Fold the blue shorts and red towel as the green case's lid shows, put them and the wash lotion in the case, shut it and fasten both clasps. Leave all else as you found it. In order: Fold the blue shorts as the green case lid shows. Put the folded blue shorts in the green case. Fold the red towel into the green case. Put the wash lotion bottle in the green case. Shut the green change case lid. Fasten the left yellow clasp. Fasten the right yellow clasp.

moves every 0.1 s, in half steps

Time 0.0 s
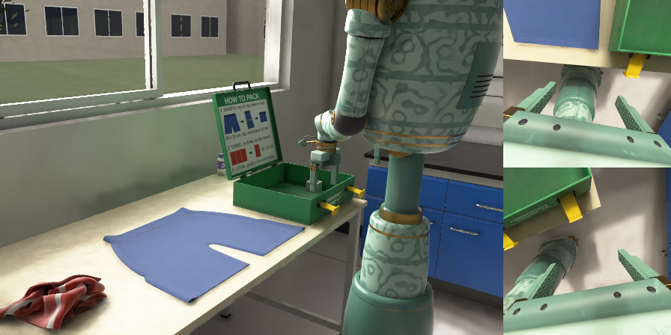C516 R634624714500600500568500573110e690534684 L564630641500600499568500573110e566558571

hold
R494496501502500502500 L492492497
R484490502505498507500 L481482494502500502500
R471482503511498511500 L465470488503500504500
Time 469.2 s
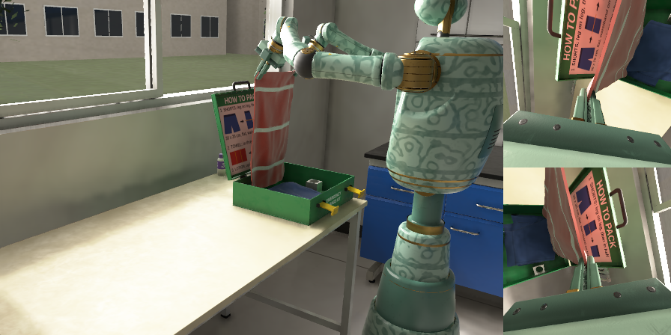C516 R545546771440580505432446549003e644534765 L506547717455584532568555451003e544526634

hold
hold
hold
hold
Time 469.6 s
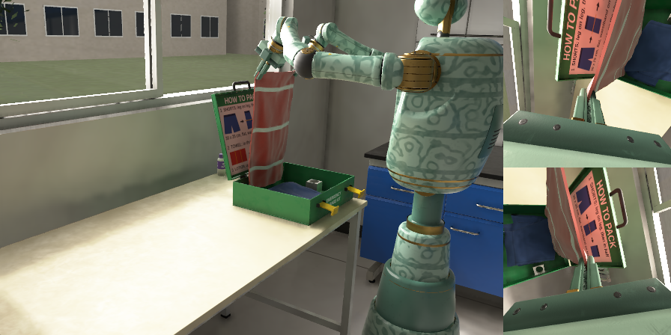C516 R545546771440580505432446549003e644534765 L506547717455584532568555451003e544526634

hold
hold
R502500498
R506504497 L504504497500502498500
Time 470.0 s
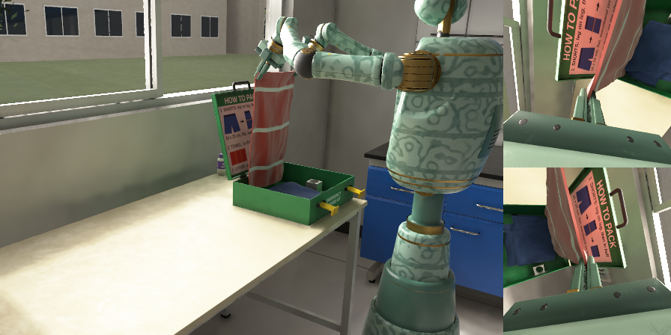C516 R545547771440580505432446549003e644534765 L506547717455584532568555451003e544526634

R511510493500500498500 L509510493
R515518490 L516516488498500498500
R520522486498500498500 L520522484
R522522485498500498500 L524520483499500496500
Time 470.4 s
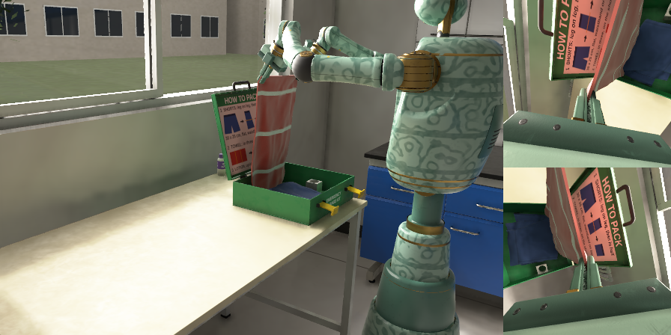C516 R548551769441580505432446549003e647537767 L510551715456584531568554451003e543529631

R524518483499500496500 L524516483499500496500
R527514479 L526514481497502496500
R529510479499498496500 L529510477
R531508480497498496500 L529508477496500498500
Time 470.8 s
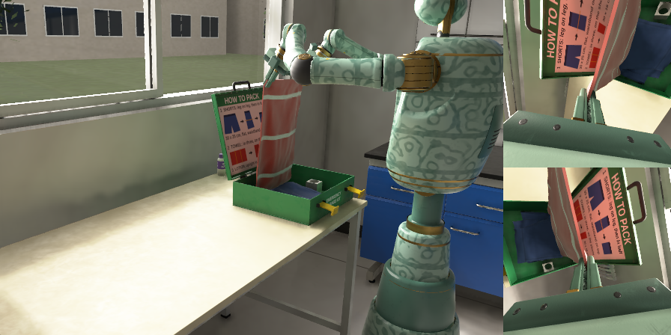C516 R554554765442582504430448549003e651539769 L515553711458586531569552450003e541531627

R529508479 L529508477
R529508479498500498500 L529508479499500496500
R529508477499500496500 L527508479499500496500
R529508477497500496500 L527508479497500496500
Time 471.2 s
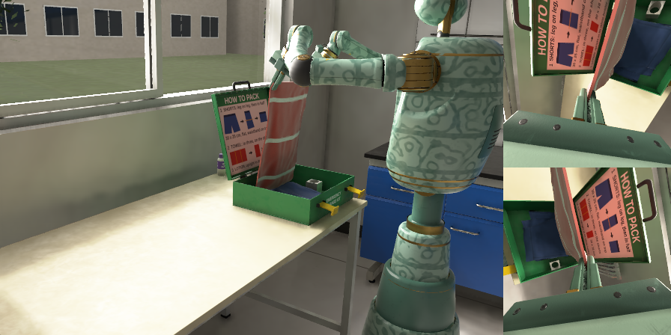C516 R560555760444583503429450550003e656539771 L521555706460587529570550449003e540531622

R529508479 L529508477
R529508479498500498500 L529508477497500496500
R529508479499500496500 L529510479
R527512479497500496500 L526512481
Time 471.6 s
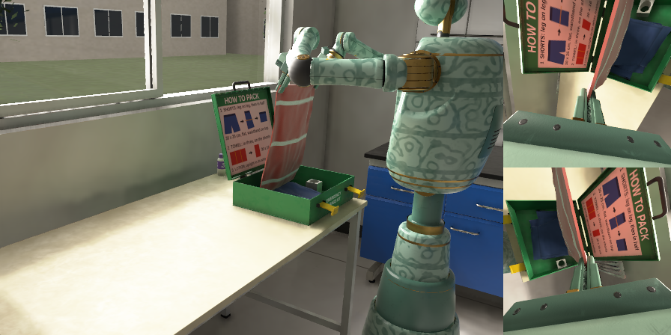C516 R565557757445584502429452551003e660540772 L526557702462588528571548448003e539531619

R525516481 L525514481498500498500
R524520483498500498500 L522520483497500496500
R522522485499498496500 L520524484497500496500
R520524486497498496500 L520524484
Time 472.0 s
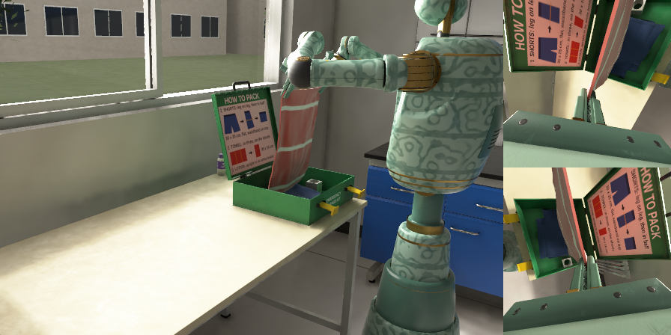C516 R570561753447585501428454552003e664542773 L531561699463589527572545448003e538532616

R518524486 L520524484499500496500
R516520486498500498500 L516520488
R513514492 L511514491498500498500
R507508495 L507508495
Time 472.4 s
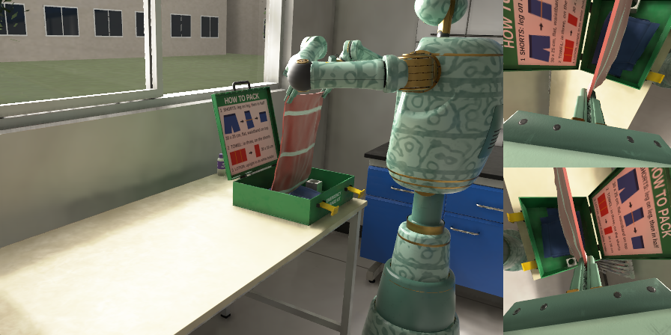C516 R573566751448585500427456552003e666544774 L534566696465590526573544447003e538534614

R502502498
hold
L500498498
hold
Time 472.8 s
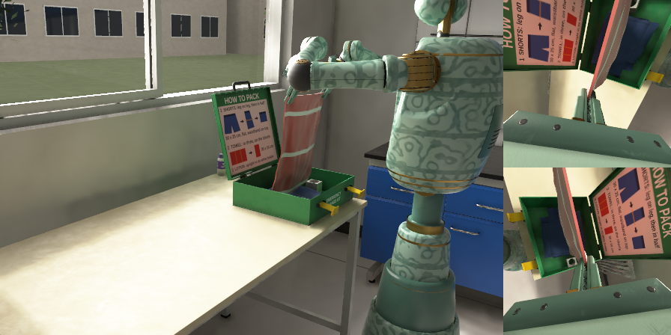C516 R573566751448585499427456552003e667544774 L534566696465590526573544447003e538534614

hold
hold
hold
hold
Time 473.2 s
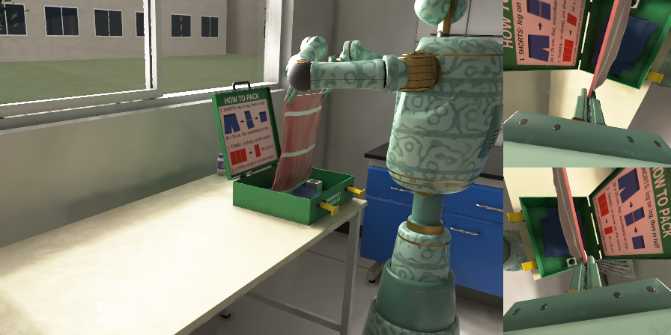C516 R573566751448585500427456552003e667544774 L534566696465590526573544447003e538534614

hold
hold
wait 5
R502496498500500498500 L502500498
R505494495502500496500 L502502496502500498500
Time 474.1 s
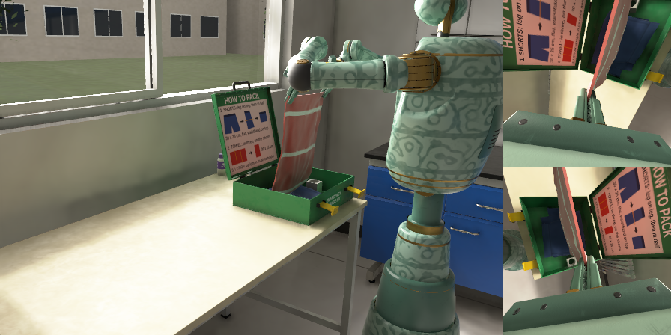C516 R573566750448586500427456552003e666543774 L535566696465590526573544447003e538534614

R507490493504500497500 L505502493504500497500
R507486491504500497500 L507502491507500495500
R507484491507500495500 L509504491507500495500
R507486491507500495500 L507504491504500497500
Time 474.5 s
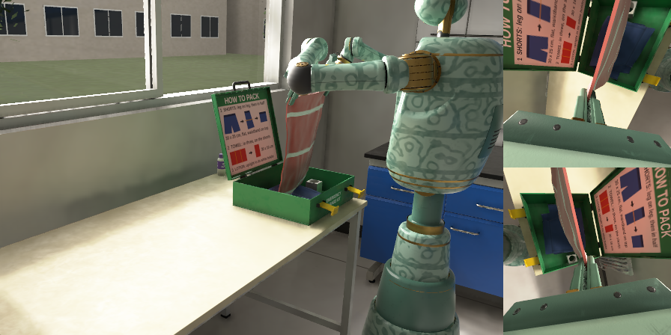C516 R575563749451587504425456550003e665541774 L536567694468590530574544449003e538536610

R505488493504500497500 L505504493504498497500
R505492495502500496500 L505502495
R502494496 L502500498502500498500
hold
